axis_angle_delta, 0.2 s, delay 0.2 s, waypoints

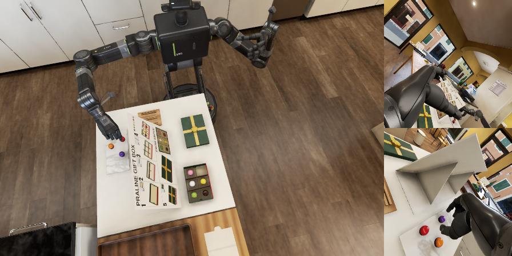R 524 -450 963, 19 -3 -98, 84 52 14, 23, tips 15 20 124, 15 73 125, 7 44 74, -10 40 66, -22 39 59. L 357 225 1232, 9 -99 5, -96 -10 -25, 96, tips 15 12 123, 21 -106 124, 4 -106 125, -13 -107 122, -28 -104 102. Base. Camera 1038 -143 1940, -43 6 -90, 22 97 -4

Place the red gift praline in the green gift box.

right position: -2.3 -0.6 -5.7; rotation: 0.42 0.67 0.61 16.2; thumb: 0.0 0.0 0.0; index: 0.0 0.0 0.0; middle: 0.0 0.0 0.0; ring: 0.0 0.0 -0.1; little: 0.0 0.0 0.0
left position: 0.0 0.0 0.0; rotation: -0.90 -0.36 -0.24 0.3
base: 0.0 0.0 0.0
